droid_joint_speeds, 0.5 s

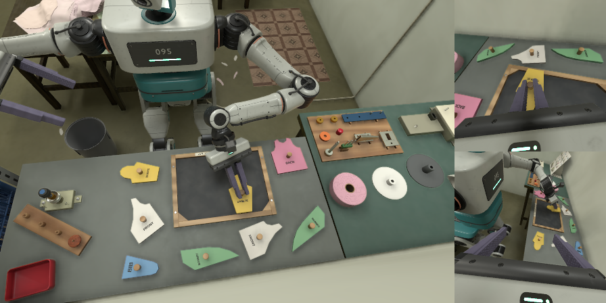R joints 71 83 -30 109 -37 94 -50, 328 -254 273, 6 77 -64, 99 2 13, 128. L joints 81 40 -82 117 -140 99 92, 557 206 50, 65 26 -71, 37 -93 0, 16. Torso joints 222. Base. Camera 780 89 805, -44 11 -89, 13 99 5

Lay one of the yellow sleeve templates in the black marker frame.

[0.00, 0.00, 0.00, 0.00, 0.00, 0.00, 0.00, 0.00, -0.02, 0.00, -0.01, 0.01, -0.02, -0.01, 0.02, 1.00, 0.000, 0.000, 0.000, 0.000]
